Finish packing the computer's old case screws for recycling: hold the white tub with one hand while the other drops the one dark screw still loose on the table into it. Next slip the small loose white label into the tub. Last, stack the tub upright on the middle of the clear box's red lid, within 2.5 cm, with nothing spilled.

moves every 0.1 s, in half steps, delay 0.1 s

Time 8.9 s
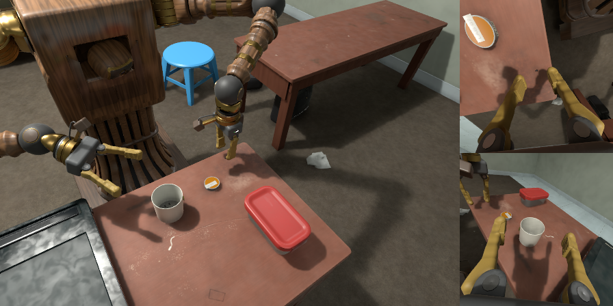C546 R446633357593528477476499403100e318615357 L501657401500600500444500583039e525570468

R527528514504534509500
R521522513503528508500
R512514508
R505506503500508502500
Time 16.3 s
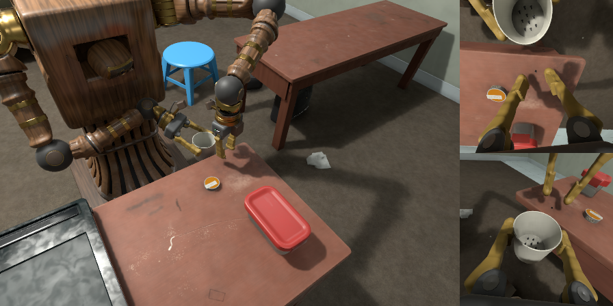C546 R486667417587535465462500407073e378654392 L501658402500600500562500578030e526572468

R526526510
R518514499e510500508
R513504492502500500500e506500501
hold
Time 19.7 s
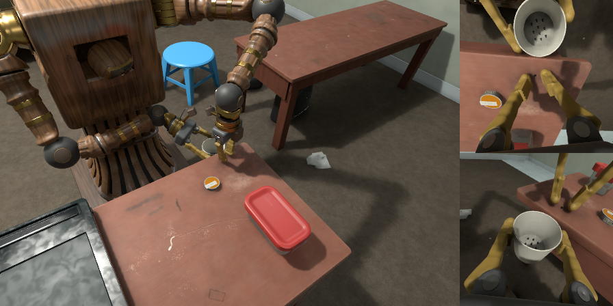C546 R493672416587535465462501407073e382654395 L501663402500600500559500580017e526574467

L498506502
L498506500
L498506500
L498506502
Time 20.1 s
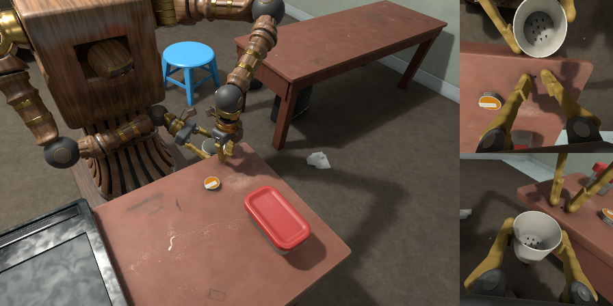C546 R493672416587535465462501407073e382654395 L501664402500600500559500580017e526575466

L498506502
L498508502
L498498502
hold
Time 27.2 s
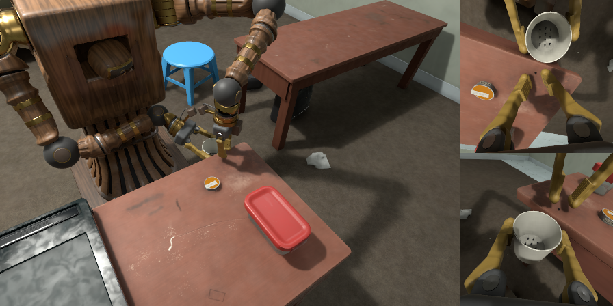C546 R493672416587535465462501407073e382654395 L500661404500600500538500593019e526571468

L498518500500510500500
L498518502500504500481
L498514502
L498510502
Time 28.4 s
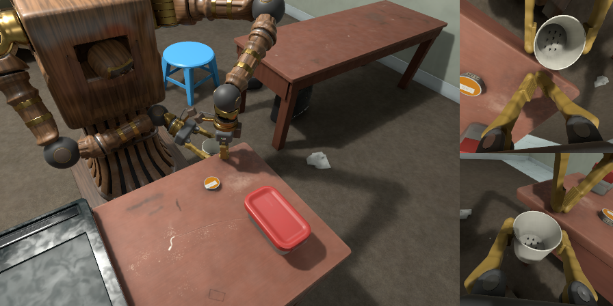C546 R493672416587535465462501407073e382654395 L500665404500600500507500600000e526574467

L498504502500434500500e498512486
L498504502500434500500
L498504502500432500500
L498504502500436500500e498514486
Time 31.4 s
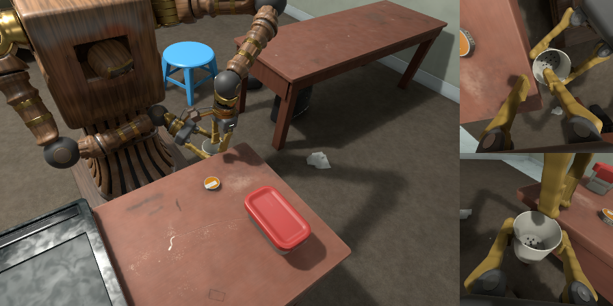C546 R493672416587535465462501407073e382654395 L496660410490599492443501582026e528572478

L495476474483470527500
L497482472481470528504
L496484468480470526500
L496486466482470525500
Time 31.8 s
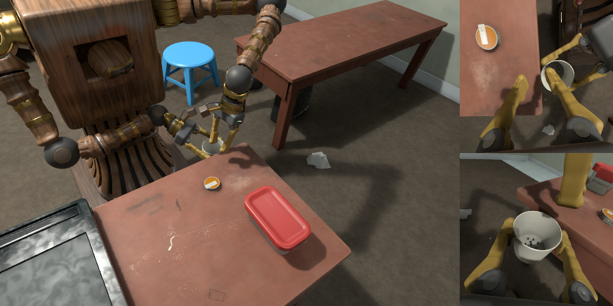C546 R493672416587535465462501407073e382654395 L495656405476595478429498570033e530575486

L496486466482470525500
L496486466482470525506
L494486467480470526500
L494488468482468524503e502528502
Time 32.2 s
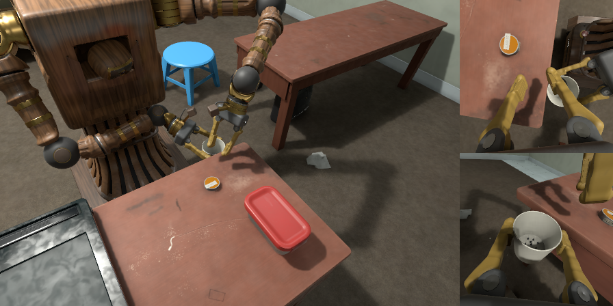C546 R493672416587535465462501407073e382654395 L495653399467587463418492556039e530578490

L494490468483466521500e501518494
L487492470485466519503e497472470
L477492474487470517500e484412430
L489492482489472508500e467372404
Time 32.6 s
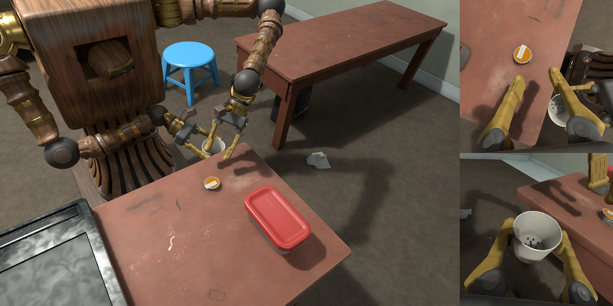C546 R493672416587535465462501407073e382655395 L494652392464577447409485539045e530579491

L504494487492472501500e461382403
L508496486494470501503e450408403
L501496484494464501500e443430396
L497496480492458501503e436444391
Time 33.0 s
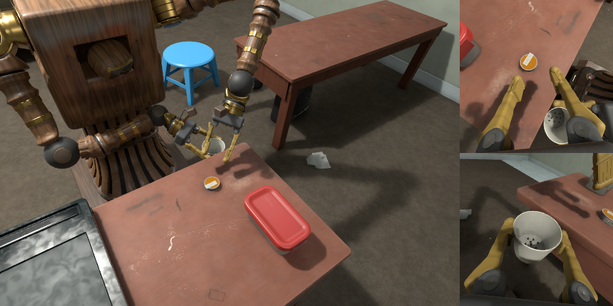C546 R493672416587535465462501407073e382654395 L493651389471572437405482524048e523555475

L497498480494456499500e435462398
L497500480493456497503e439478407
L497500482495456497500e445490416
L495500485497454494500e446496422
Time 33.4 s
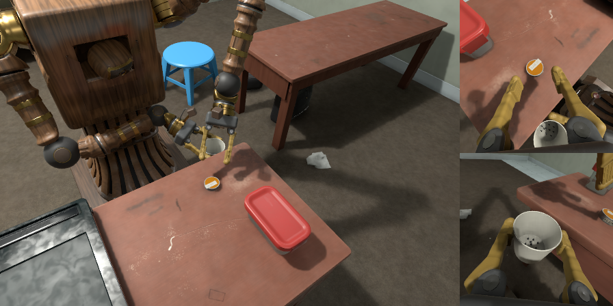C546 R493672416587535465462501407073e382654395 L492651385488569429402482499054e510544458

L496502487499454494500e449502428
L494502489501456492505e449508432
L494502491501456492500e450510438
L494502491503456491500e453514441
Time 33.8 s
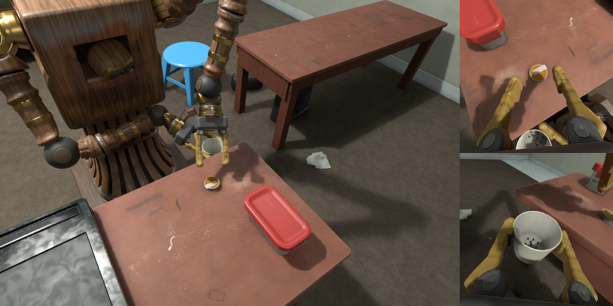C546 R493672416587535465462501407073e382654395 L492651382511568428405485472059e500542446

L494504491503456491500e455520443
L495504493502456489505e460524448
L493502493502456489500e465530451
L493502493503456491500e470534457
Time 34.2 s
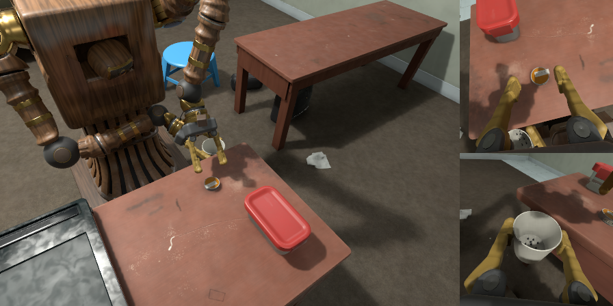C546 R493672416587535465462501407073e382654395 L491652380534568435415491447064e491543437

L493502493503458491500e477538459
L493504495503458491505e477540459
L493504495503458491500
L493502495503462491500
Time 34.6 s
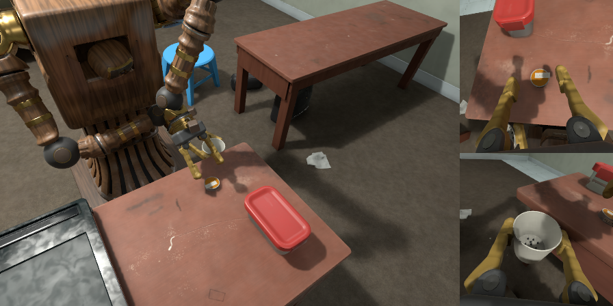C546 R493672416587535465462501407073e382654395 L490653378553566447432496427069e486548431

L493500497501470494500
L494500499501480496500
hold
hold
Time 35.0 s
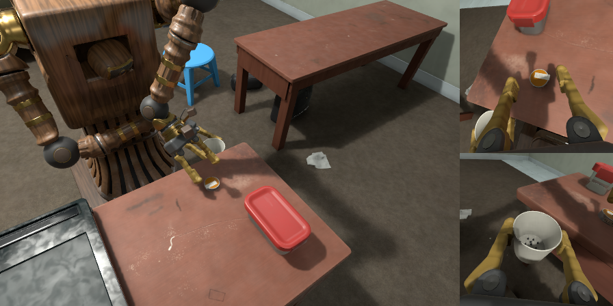C546 R493672416587535465462501407073e382654395 L489653377565564460448500414069e480551425

hold
L511512494
L520526488
L522536488
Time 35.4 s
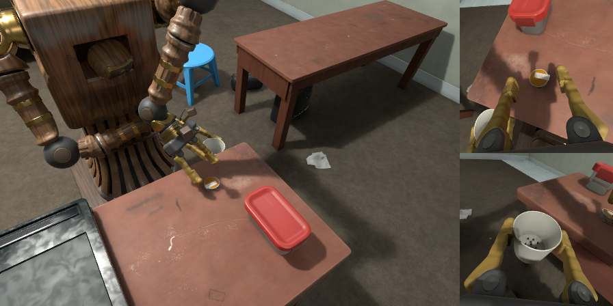C546 R493672416587535465462501407073e382654395 L489654377566564461449500414069e480552425

L515536493
L508530497
L504524499
L500514502
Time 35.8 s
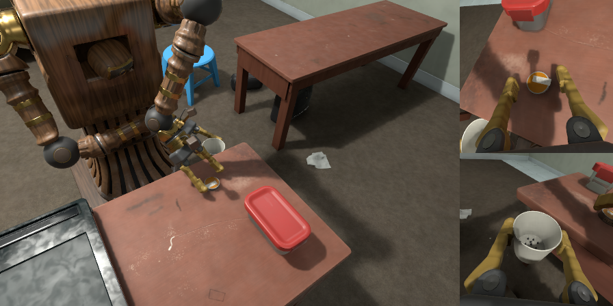C546 R493672416587535465462501407073e382654395 L493660375566564461449500414069e481558423

hold
hold
L498498502500502500487
hold
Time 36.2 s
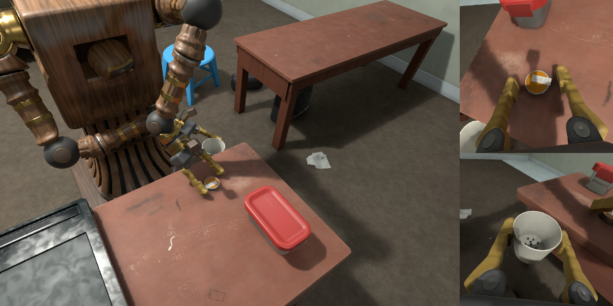C546 R493672416587535465462501407073e382654395 L493662375566564461449500414069e481559422

hold
hold
L498498502500500500481
hold
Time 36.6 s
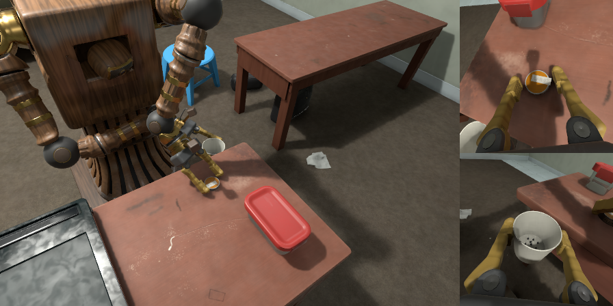C546 R493672416587535465462501407073e382654395 L493662375566564461449500414056e482559422

hold
hold
hold
L498498502500498500493
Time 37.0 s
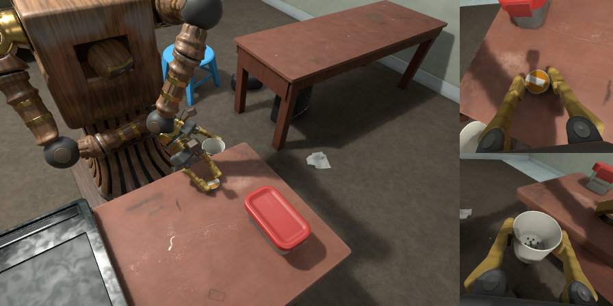C546 R493672416587535465462501407073e382654395 L493662375566564461449500414042e482559422

L498498502500498500504
hold
L498496502
L500482502
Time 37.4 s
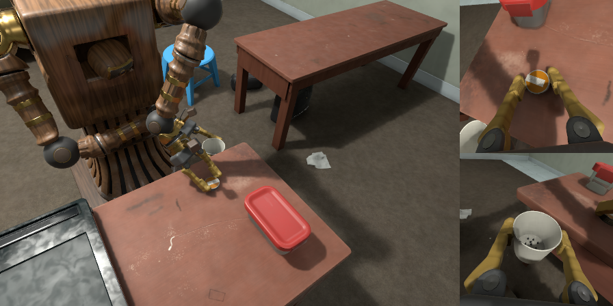C546 R493672416587535465462501407073e382654395 L493662375566564461449500414041e481559422

L500464502
L498458500
L498462500
L498476502
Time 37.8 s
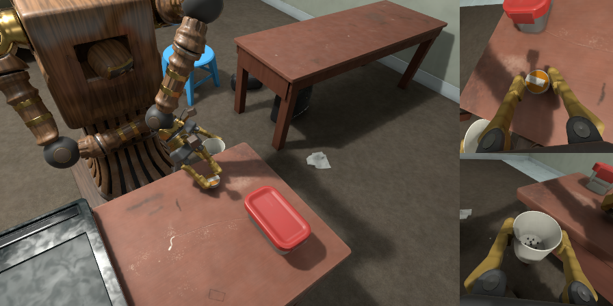C546 R493672416587535465462501407073e382654395 L493657375566564461449500414041e482555424

hold
hold
hold
L503498506500508500500
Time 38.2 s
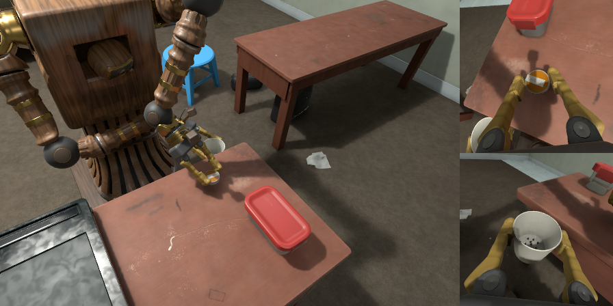C546 R493672416587535465462501407073e382654395 L493655375566564461449500414041e482553425

L504498509500516500500
L507496517498528500500e523496514
L508496521500534500500
L510494525500540500500
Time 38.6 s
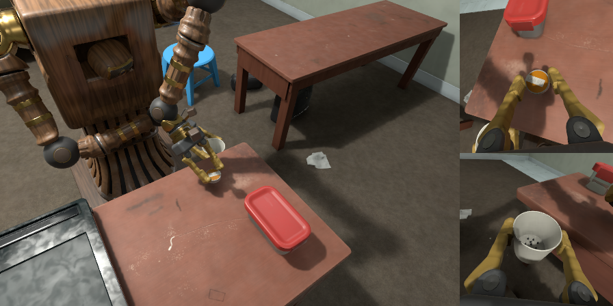C546 R493672416587535465462501407073e382654395 L494654376561564453439500420041e484552427

L511496527500542500500
L511496528500542500500e567506545
L509496529500542500500e579512555
L511494527500544500500
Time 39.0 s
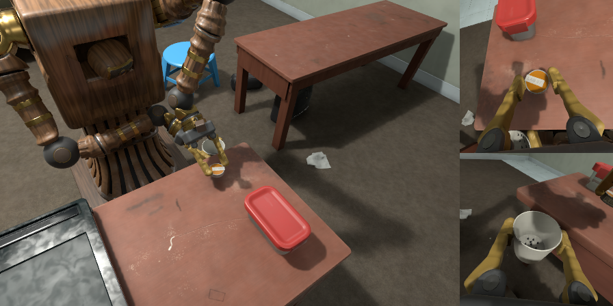C546 R493672416587535465462501407073e382654395 L496654381547564440421500439041e492549434

L509494527500544500500
L509496527500544500500
L509496529500544500500
L509496529500544500500
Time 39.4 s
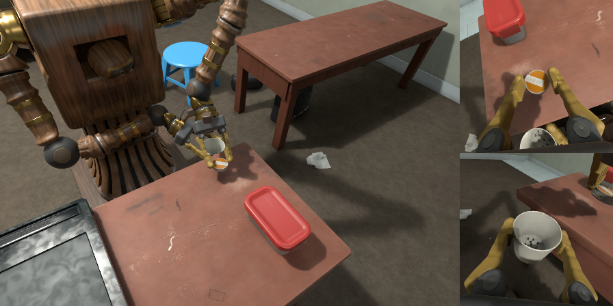C546 R493672416587535465462501407073e382654395 L498653385529564429407500462041e505549446

L509494529500544500500
L508496531500544500500e547514573
L508496533500544500500
L504498536500544500500
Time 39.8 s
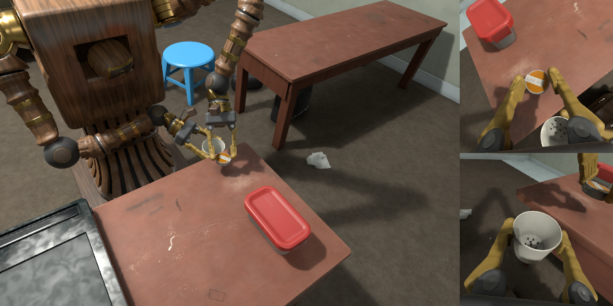C546 R493672416587535465462501407073e382654395 L499652390508564424401500489041e515549460

L505498540502544500500
L500500545504544499500
L497504553506542499500
L489510565508540497500
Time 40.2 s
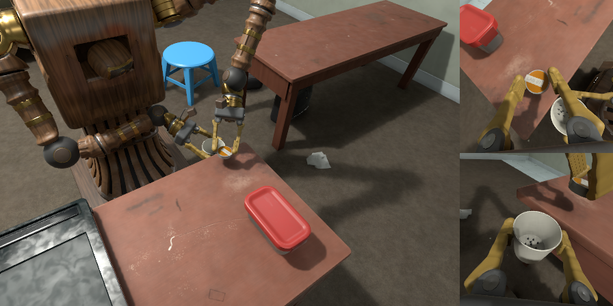C546 R493672416587535465462501407073e382654395 L500653398487565426401500517041e522553478

L479514577509536496500
L470518584511530496500
L466520583515526495500
L469520568521520492500
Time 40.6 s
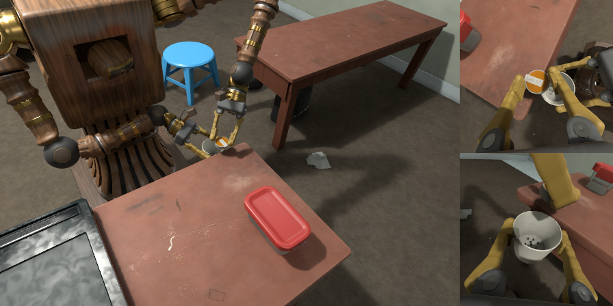C546 R493672416587535465462501407073e382654395 L497656411474570434407501537041e526559495

L475518551527514489500
L483514531534508484500
L491510516537504481500
L495506507539502479500
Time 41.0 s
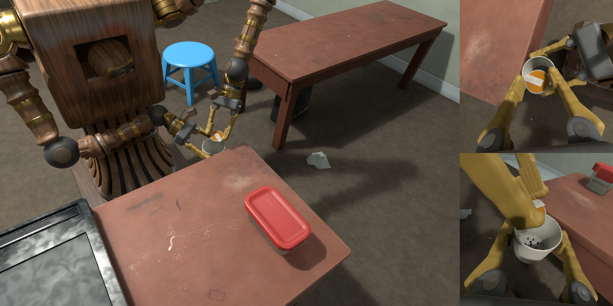C546 R493672416587535465462501407073e382654395 L493659420474582449411500545041e522550489

L496504503539500479500
L496504501539500479500
L496504501539500481500
L496504501539500481500
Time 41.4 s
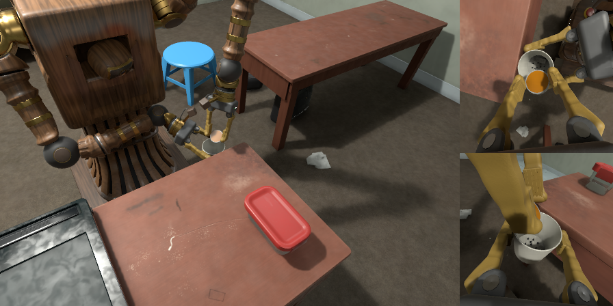C546 R493672416587535465462501407073e382654395 L493660420486595471411500546041e507536463

L498504500539500481500e425500410
L498504500539500479500
L500502500539500479500
L498500500535500480500
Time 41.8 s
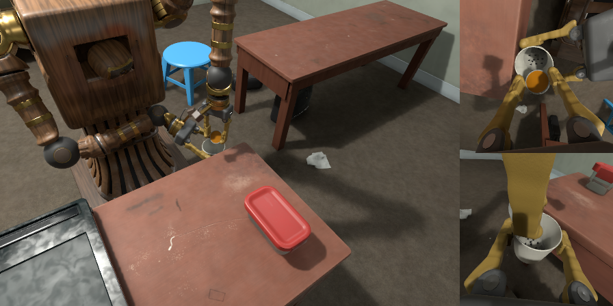C546 R493672416587535465462501407073e382654395 L493661420498600496411500546041e490533447

L498500500531500482500
L498500500526500487500
L498500500521500490500
hold
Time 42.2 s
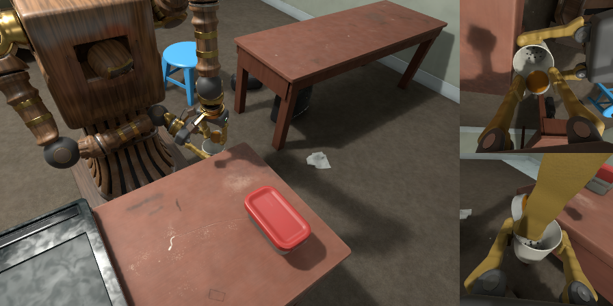C546 R493672416587535465462501407073e382654395 L492662420508599515411500545041e478534436

hold
hold
L502492500491500506500
L508484497481500509500
